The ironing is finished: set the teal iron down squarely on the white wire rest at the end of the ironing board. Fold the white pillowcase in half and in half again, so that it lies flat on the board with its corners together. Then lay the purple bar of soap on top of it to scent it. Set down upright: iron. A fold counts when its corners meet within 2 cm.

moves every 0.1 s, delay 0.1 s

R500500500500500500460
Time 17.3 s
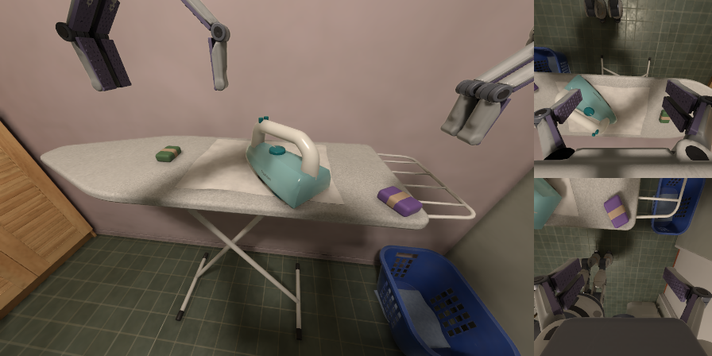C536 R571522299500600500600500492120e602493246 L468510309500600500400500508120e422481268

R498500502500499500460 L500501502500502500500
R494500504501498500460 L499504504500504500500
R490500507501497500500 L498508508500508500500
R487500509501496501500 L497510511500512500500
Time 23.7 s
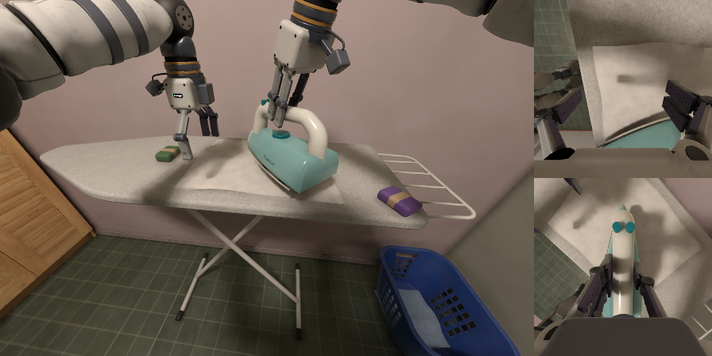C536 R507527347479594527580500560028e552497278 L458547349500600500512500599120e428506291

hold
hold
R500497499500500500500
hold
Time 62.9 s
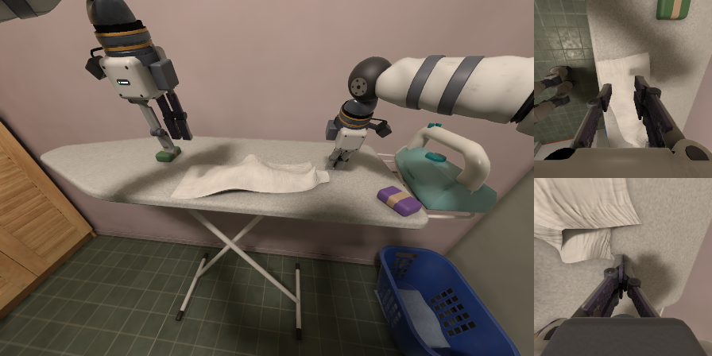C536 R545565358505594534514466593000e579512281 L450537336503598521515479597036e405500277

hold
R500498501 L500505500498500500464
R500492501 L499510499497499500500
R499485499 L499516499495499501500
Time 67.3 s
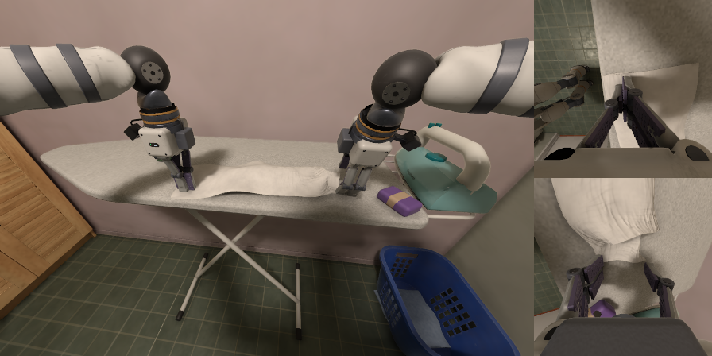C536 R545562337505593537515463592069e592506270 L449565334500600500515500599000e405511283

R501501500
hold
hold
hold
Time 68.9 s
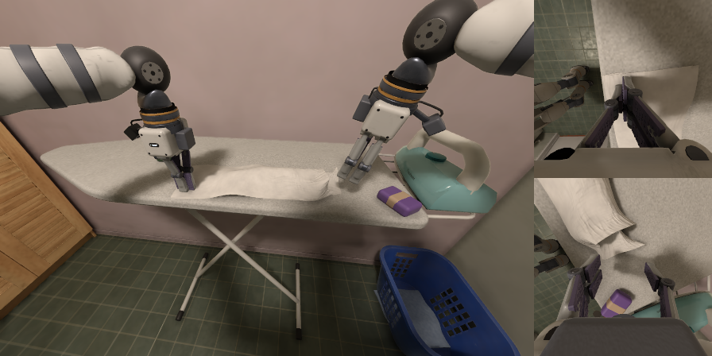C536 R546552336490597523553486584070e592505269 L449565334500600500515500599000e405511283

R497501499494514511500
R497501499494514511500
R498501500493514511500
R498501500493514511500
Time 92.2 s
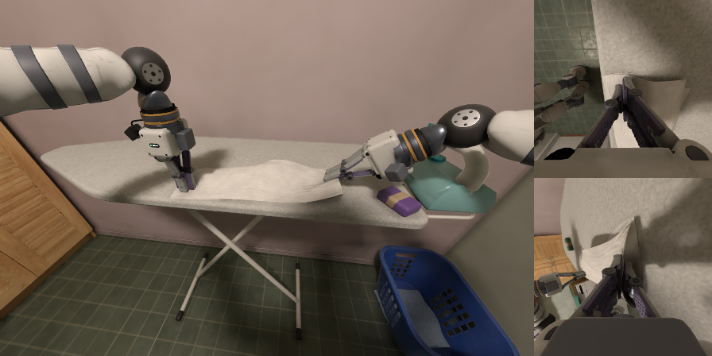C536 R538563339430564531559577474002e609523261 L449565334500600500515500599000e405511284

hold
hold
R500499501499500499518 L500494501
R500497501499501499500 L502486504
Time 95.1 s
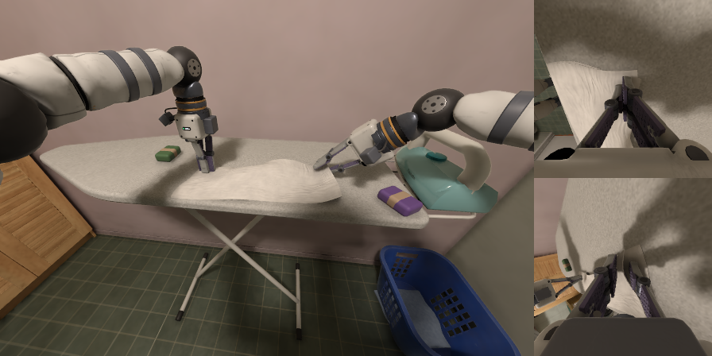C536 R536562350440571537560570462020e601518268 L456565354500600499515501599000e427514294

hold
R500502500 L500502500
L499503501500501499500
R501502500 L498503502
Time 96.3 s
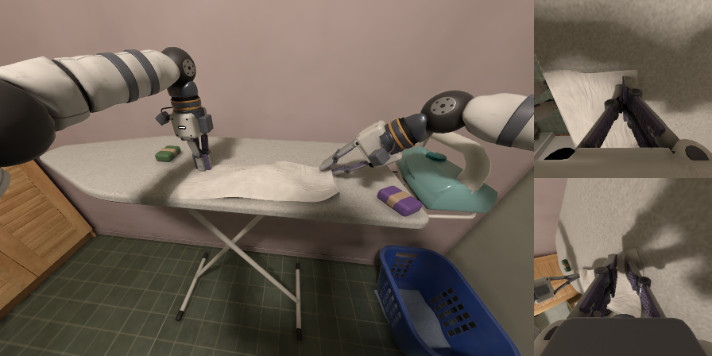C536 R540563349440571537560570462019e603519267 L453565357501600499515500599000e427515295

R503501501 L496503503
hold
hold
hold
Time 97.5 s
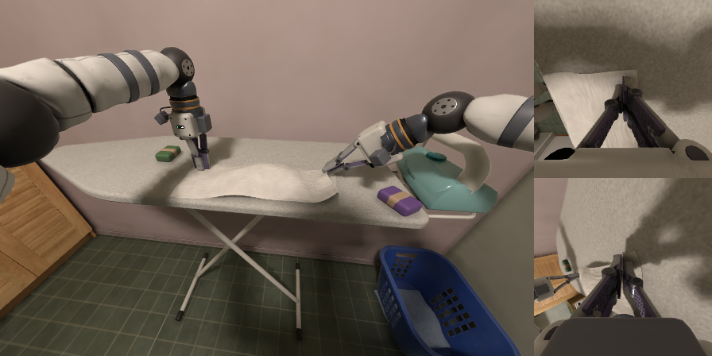C536 R541563349440570538560571463003e603519267 L452565358501600500515500599000e428516295

hold
hold
hold
hold
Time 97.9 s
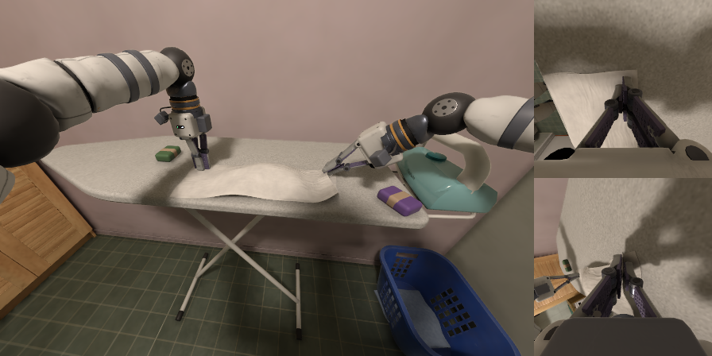C536 R541563349439570538560571463003e603520266 L452565358501600500515500599000e428516295

R500504501
R500505501500500500500
R500506500
R501507500
R500508500
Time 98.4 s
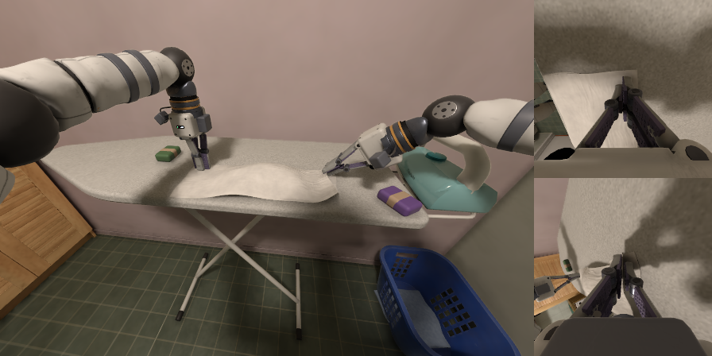C536 R541564350439569538559572464003e604520266 L452565358501600500515500599000e428516295

R500507500
R500501501499500499500 L500501501500500500500
hold
hold
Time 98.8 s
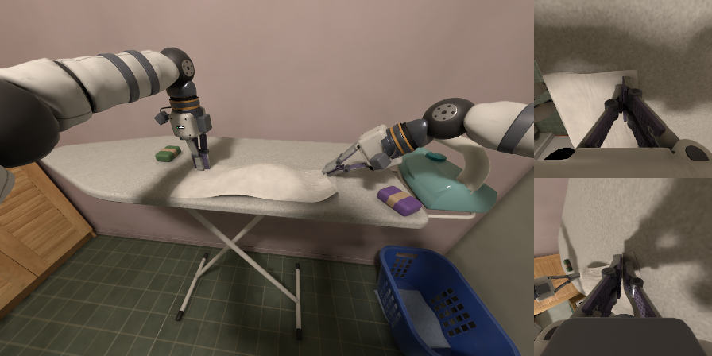C536 R541564350438569538558573464003e604521266 L452565358501600500515500599000e428516295

hold
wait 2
R501503499499500498500
R501504499
R502504499
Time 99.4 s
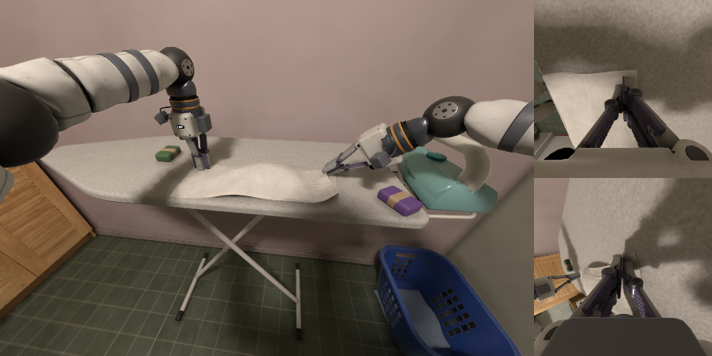C536 R541564350439569538559572464003e604520266 L452565357501600500515500599000e428516295

R504504499
R506503498
R508503498
R510503497
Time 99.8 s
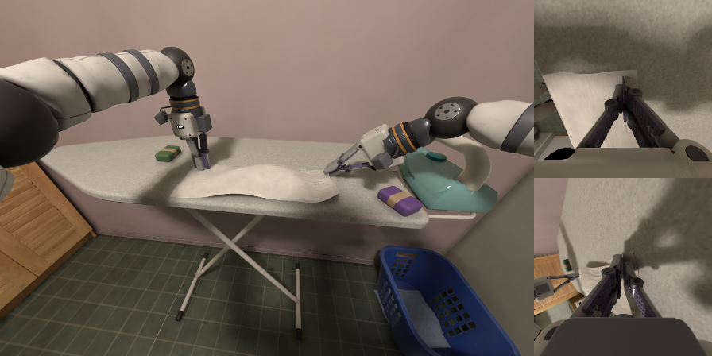C536 R542564349439569538559572464004e605521265 L452565357501600500515500599000e428515295

R511503497
R510502497
R510502498
R509503499
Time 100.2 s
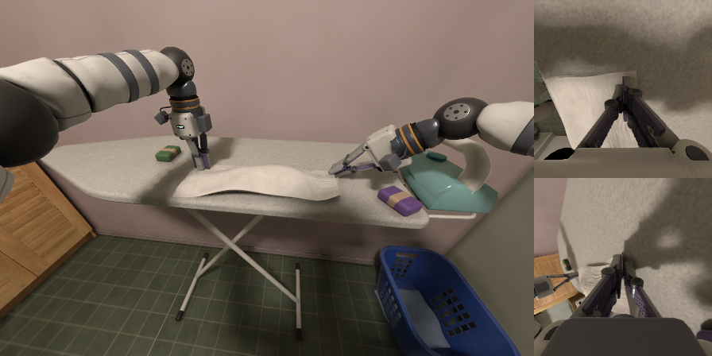C536 R545564348438569538559572464004e606521264 L452565358501600500515500599000e428516295

R506503499
R504503499
hold
hold
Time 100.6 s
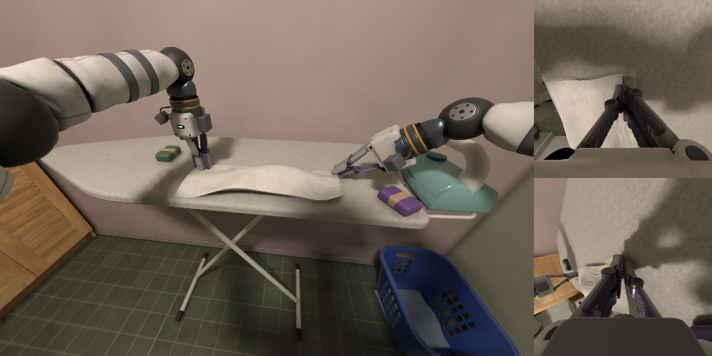C536 R546564347439569538559572464004e607521263 L452565358501600500515500599000e428515295

R503503500
hold
hold
R502503500499500498516
R501503500
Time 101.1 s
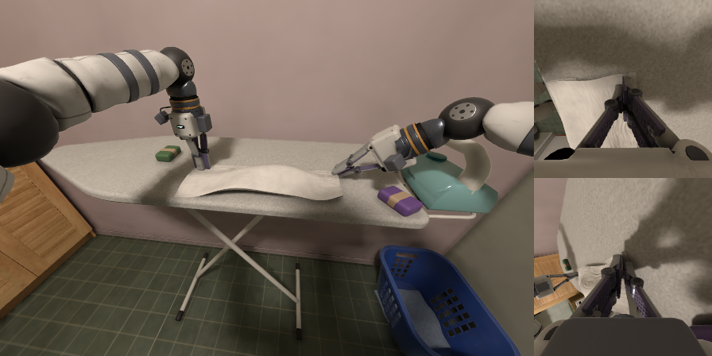C536 R547564347439569538559572464004e607521263 L452565358501600500515500599000e428516295

R501501500
R501500500 L500500500
R504497500 L499496500
R507495499 L499491499
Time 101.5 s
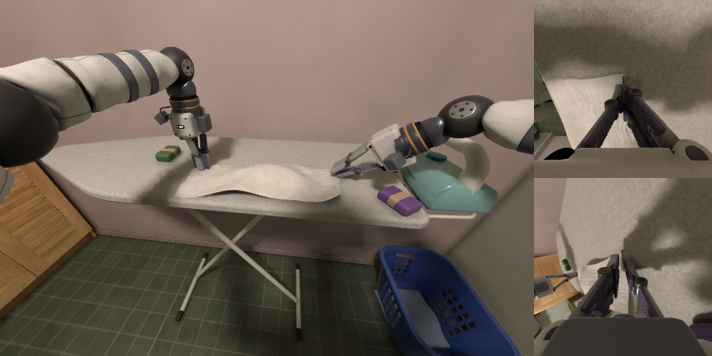C536 R546563347439570538559572463018e607520263 L452565358501600500515500599000e428515295

R510489498500499499500 L500484498
R510485496499498498500 L500481498
R506482496499497497500 L500483498
R500481495498496496500 L499488499
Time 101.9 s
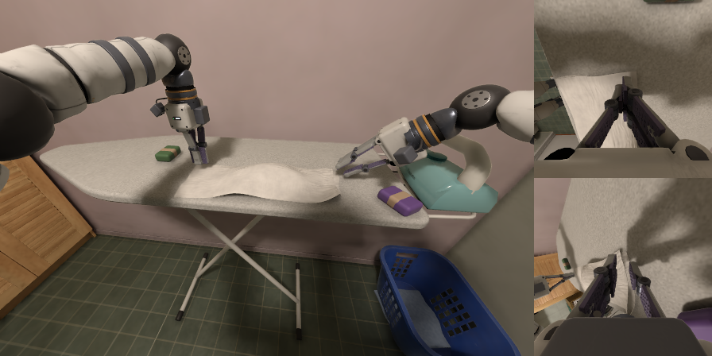C536 R550559346440571537561570463020e607519262 L452559357501600500515500599000e429513294

R497483495498496496500
R498488497499497497500 L500499500
R499494499
hold
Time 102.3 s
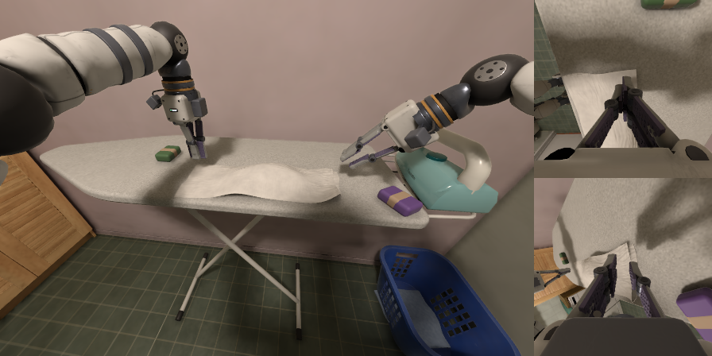C536 R550553345442575532566566465020e605515262 L451556357501600500515500599000e430512294

L500500500
hold
hold
R496500499499498498540 L498499499500500499540
R491499497499497496540 L497498498499500497540
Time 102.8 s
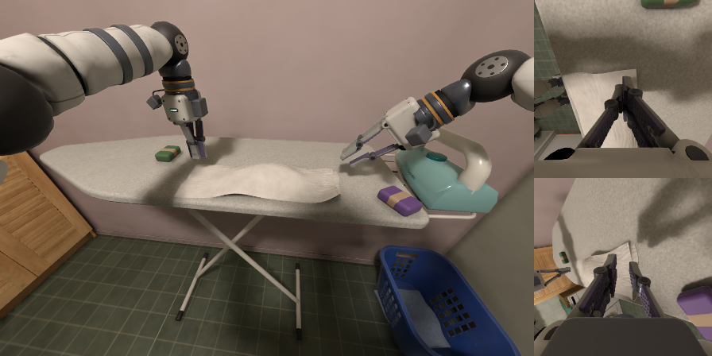C536 R550552345442575532567566466020e605514262 L451556356501600500515500599000e430512294

R484498496498495494540 L495496497499500495540
R480498495498493493540 L494496496499500494540
R474497494497491490540e478490516 L493495495500500493540
R470496492496489488540 L492494494499500492540
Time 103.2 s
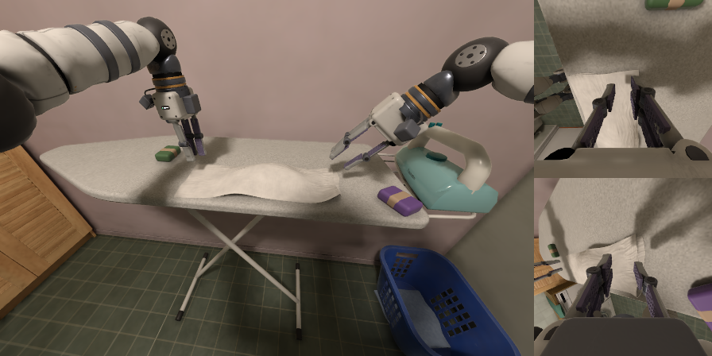C536 R543551343447581525575558470047e600511266 L449554355508600499515500599038e427511293

R466495491496488487540 L490493493499500490540
R465495491496488486540 L489492492498500489535
R465495491496488486528 L488491491498500488500
R465496492496489486500 L488491491498500488500
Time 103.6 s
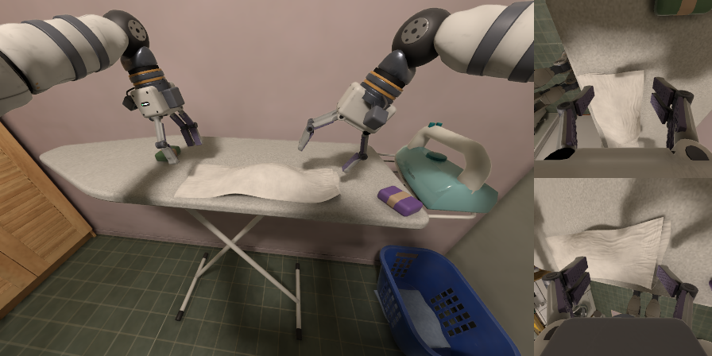C536 R529549339461591511589541481108e586505273 L445551352522597497515499599090e418511290

R460499493496490486500 L489491491498500488500
R456505495496491485500 L489491491498500488500
R454512499497494486500e438506514 L490492492499500490500
R455517502499498488500e440512512 L491494494499500491500
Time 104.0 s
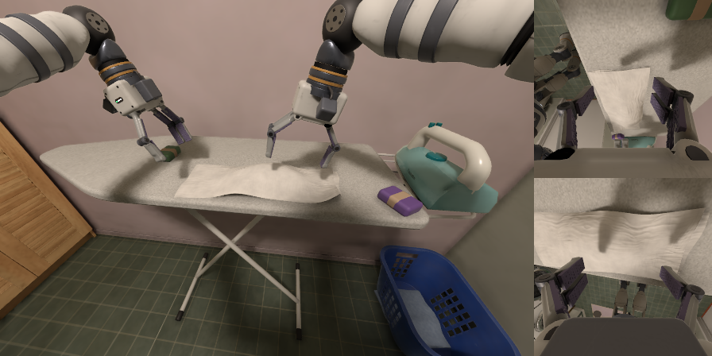C536 R512550337480598501598520493112e564501280 L440547348539592495515499599090e410512287

R461517503500500490500 L493495495499500493500
R468514503500500492500 L495495496499500494500
R478510502501500494500 L496496496499500495500
R486507502501500496500 L497498497499500497500
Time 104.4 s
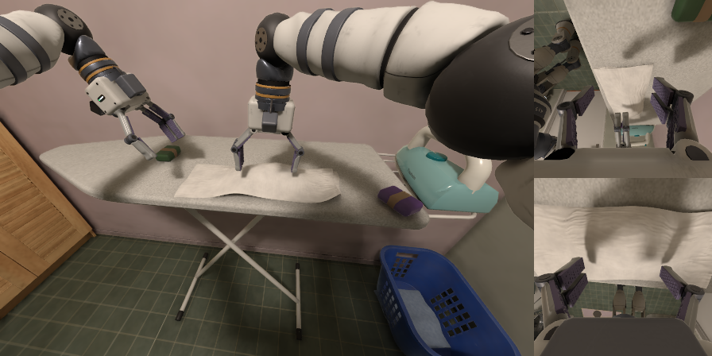C536 R497556338494600499600506493112e540507283 L438544346548588494515498599090e406513285

R494503502
R498501501 L500500500500500499500
hold
hold
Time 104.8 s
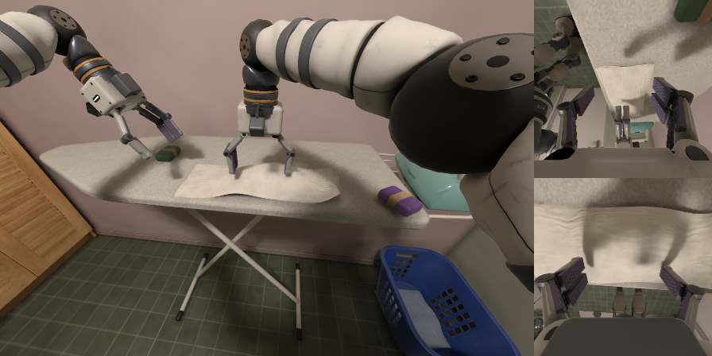C536 R494557338497600500600503493112e533510283 L437544346550586494515498599090e405514285

R499504499500500499500 L500500500
R499509496
R498514494500500498500
R499516492500500498500
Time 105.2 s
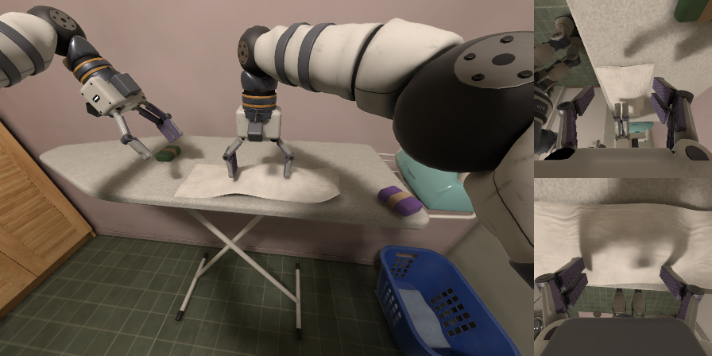C536 R494559337498600500600502493112e534510283 L437544346550586494515498599090e405514285

R498515491
R498512492
R499510493
R499509493
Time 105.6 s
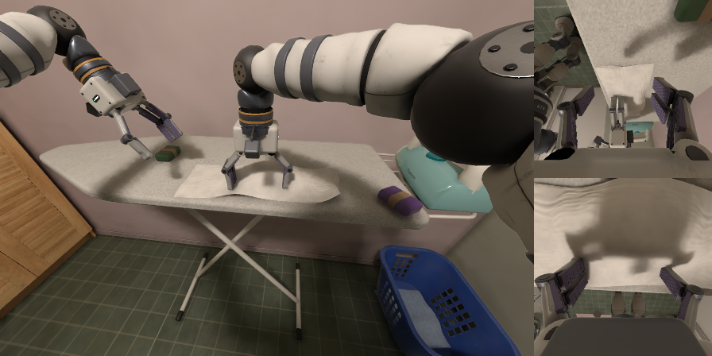C536 R493565334500600500600500493112e537508283 L437544346550586494515498599090e405514285

R500505496
hold
hold
hold
hold
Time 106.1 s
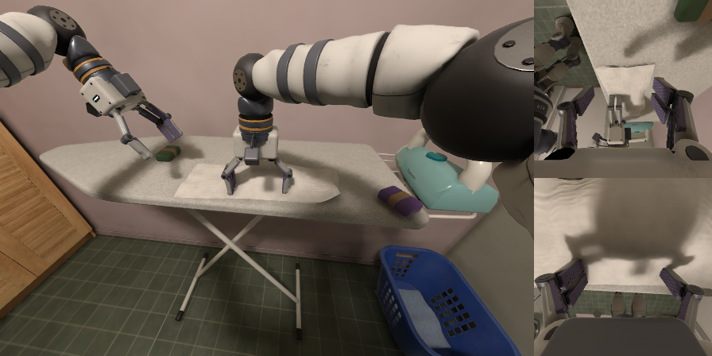C536 R493567332500600500600500493112e539508283 L437544346550586494515498599090e405514285

R500502500
R500503499
R499503498
R499503496
R499503494
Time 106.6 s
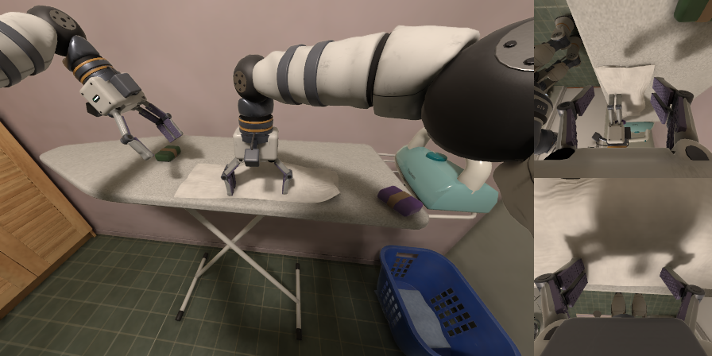C536 R493568332500600500600501493113e540507283 L437544346550586494515498599090e405514285

R499503491500500500497
R499502490500500500508
R499502489499500500500
R499503491
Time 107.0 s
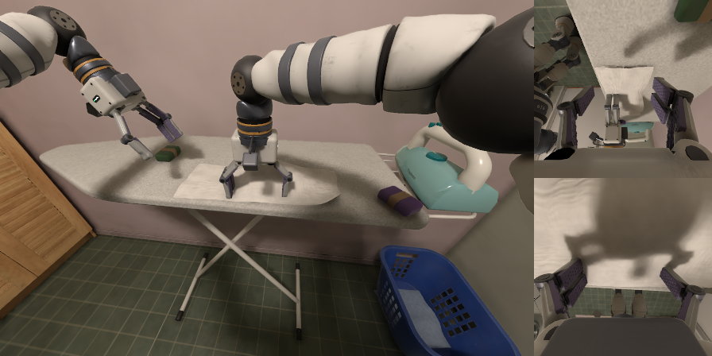C536 R492568329500600501600500493113e541505282 L437544346550586494515498599090e405514285

R499503493
R499503495
hold
hold
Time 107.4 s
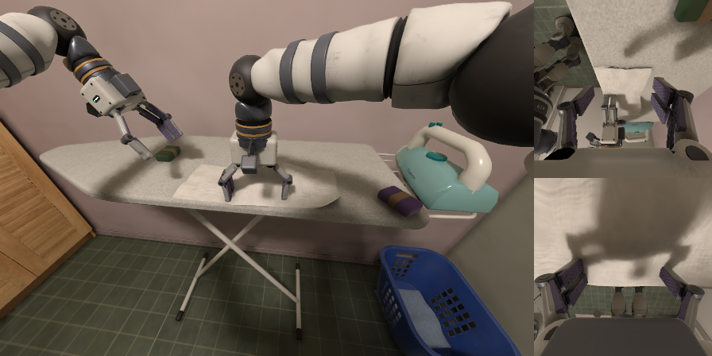C536 R492568327500600501600500493112e542504282 L437544346550586494515498599090e405514285

hold
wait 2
R500496500
R500491501
R501486508499500500500
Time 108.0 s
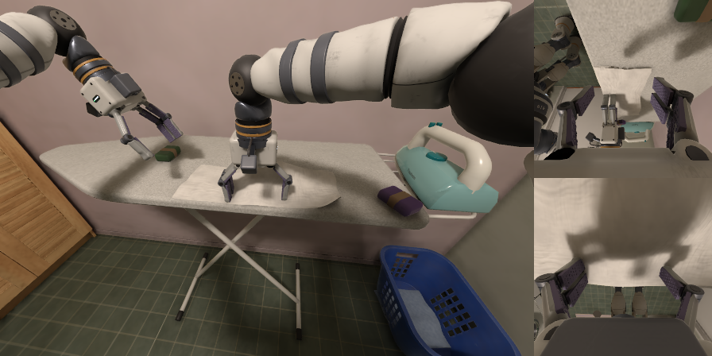C536 R492567327500600500600500493111e542504282 L437544346550586494515498599090e405514285

R502486515
R502493518
R502498512
hold
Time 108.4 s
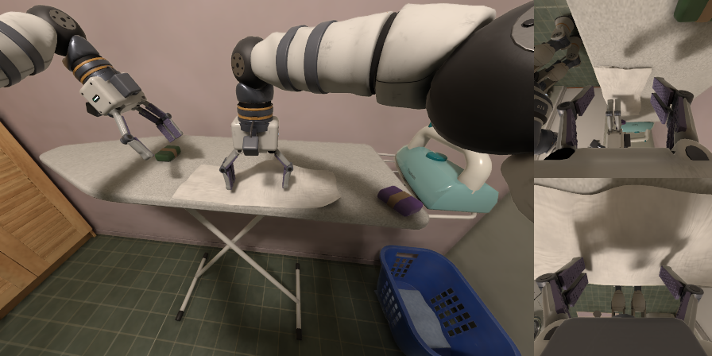C536 R493562332500600499600500493111e538506282 L437544346550586494515498599090e405514285

hold
R500500500500500500500
R500501500
R500502500
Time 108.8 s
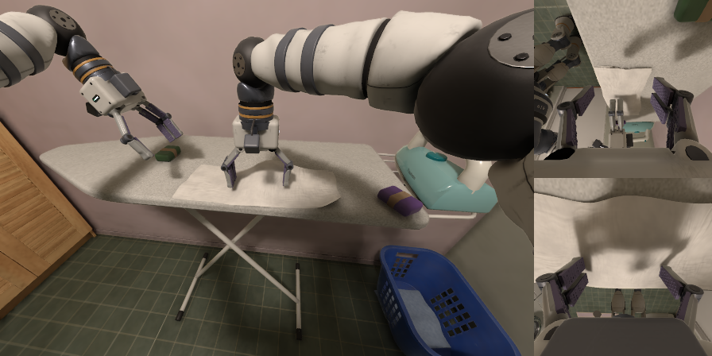C536 R493562333500600499600500493111e537507283 L437544346550586494515498599090e405514285

R500503500
R500503500
R500502500
R500501500
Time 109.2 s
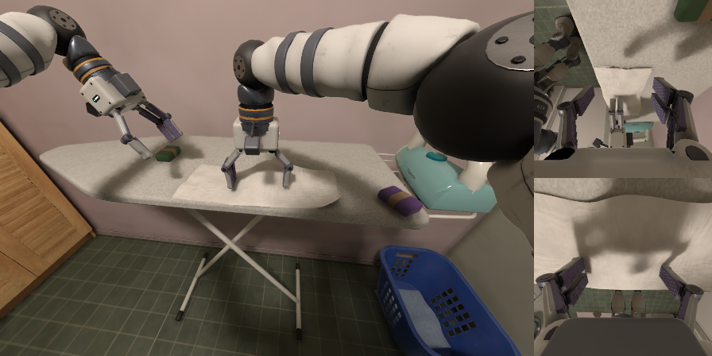C536 R493563333500600499600500493111e537507283 L437544346550586494515498599090e405514285

hold
hold
R500500500500500500477
hold
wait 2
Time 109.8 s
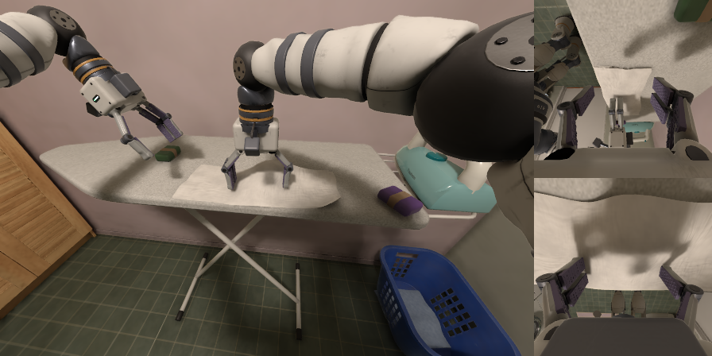C536 R493564333500600499600500493111e537507283 L437544346550586494515498599090e405514285

hold
hold
R500501500
R500502500
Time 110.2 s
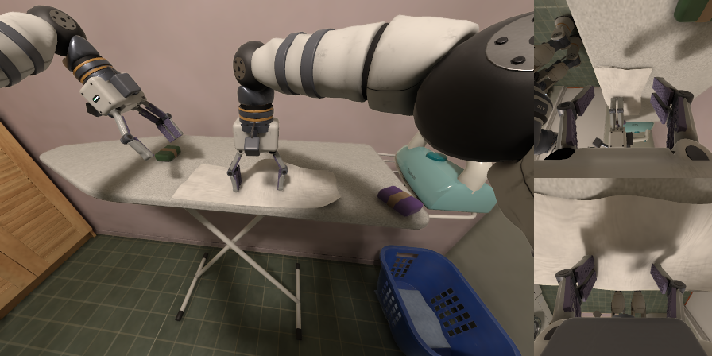C536 R493564333500600499600500493088e537507283 L437544346550586494515498599090e405514285

R500503500
R500503500
R500503500
R500503500
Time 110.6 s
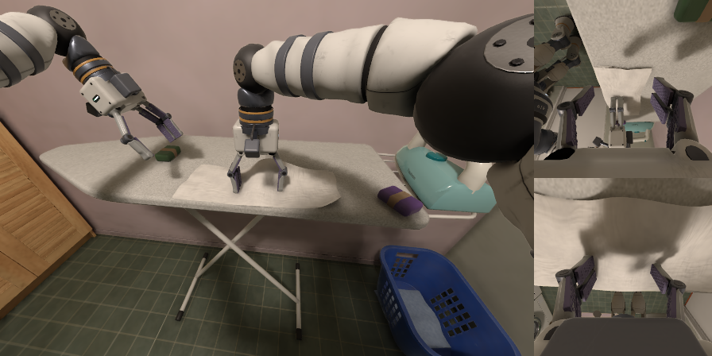C536 R493564333500600499600500493088e538507283 L437544346550586494515498599090e405514285

R500503500
R500503500
R500504500500500500497
R500504500500500500509
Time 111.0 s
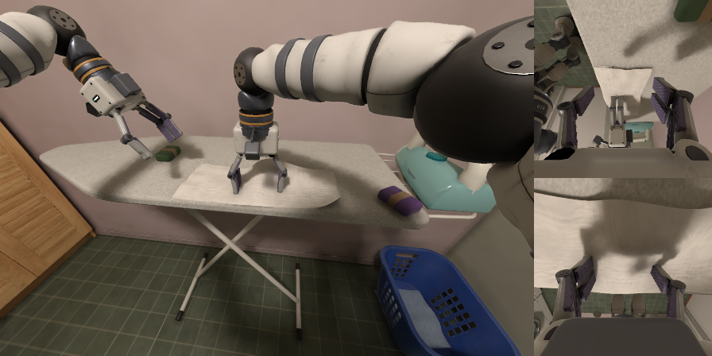C536 R493565333500600499600500493088e538508283 L437544346550586494515498599090e405514285

hold
hold
hold
hold
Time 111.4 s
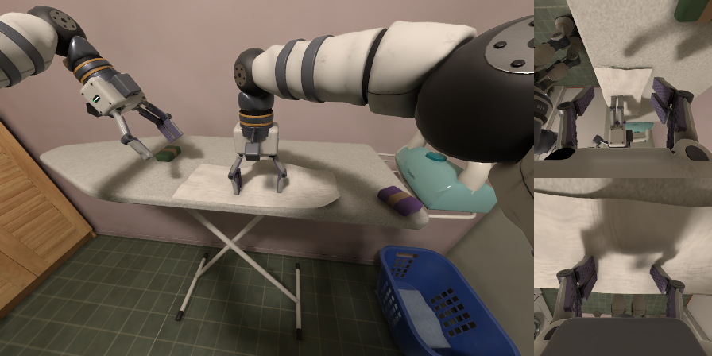C536 R493566333500600500600500493087e538508283 L437544346550586494515498599090e405514285

hold
hold
R500499500500500500524
R500498500499500500500
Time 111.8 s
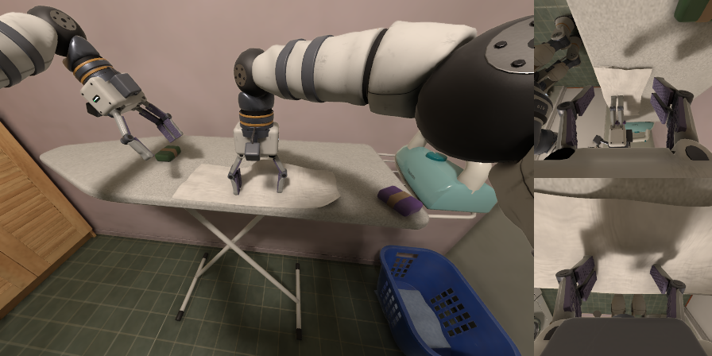C536 R493566333500600500600500493091e538507283 L437544346550586494515498599090e405514285

R501498500
R502500500
R503502501
R503503502501500499500
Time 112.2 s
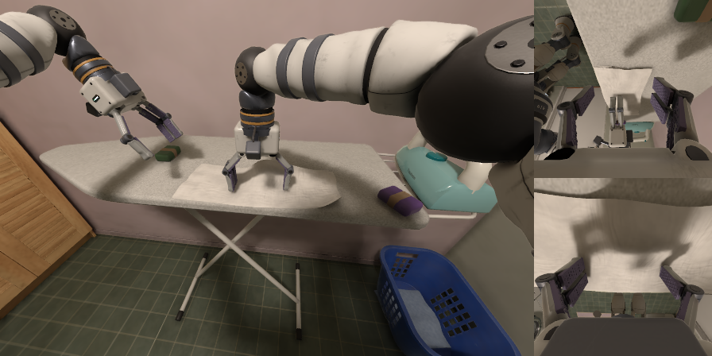C536 R493565333500600499600500493112e538507283 L437544346550586494515498599090e405514285

R502505502
R501506501
R500506500
R500505500
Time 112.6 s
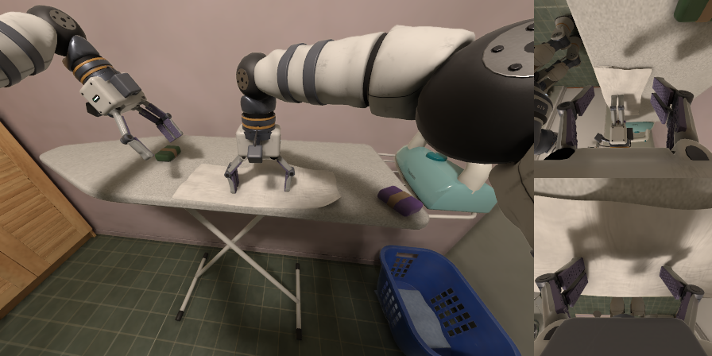C536 R494567334501600500600499493112e538508283 L437544346550586494515498599090e405514285

hold
hold
hold
hold
hold
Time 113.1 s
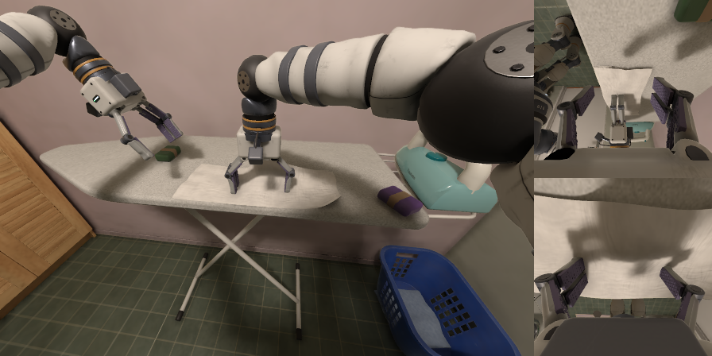C536 R494568334500600500600500493112e539508283 L437544346550586494515498599090e405514285

R500503500
hold
hold
R500503500499500500490
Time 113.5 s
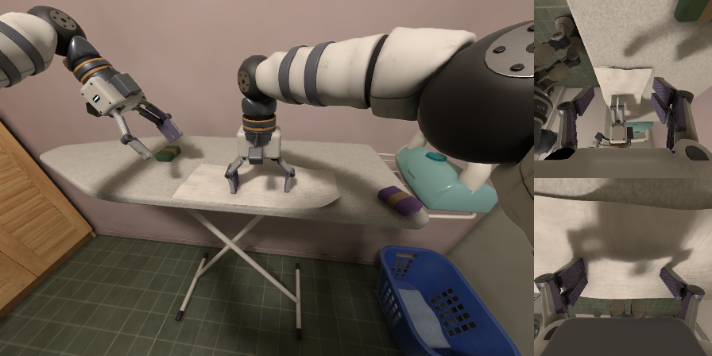C536 R494568334500600500600500493113e539508284 L437544346550586494515498599090e405514285

R500503500499500500490
R500503500500500499490
hold
hold
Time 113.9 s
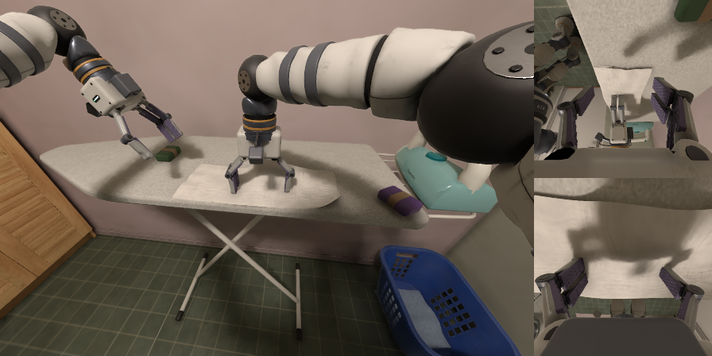C536 R494567334500600500600500493108e539508284 L437544346550586494515498599090e405514285

R500505500499500499490
R500504500499500499490
R501504500500500500490
R501503500
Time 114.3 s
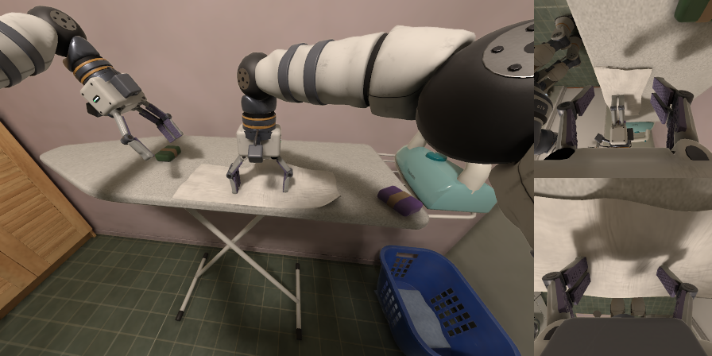C536 R494567334500600500600500493105e539508283 L437544346550586494515498599090e405514285

hold
R500504500499500499490
R499505500499500499490
R500504500
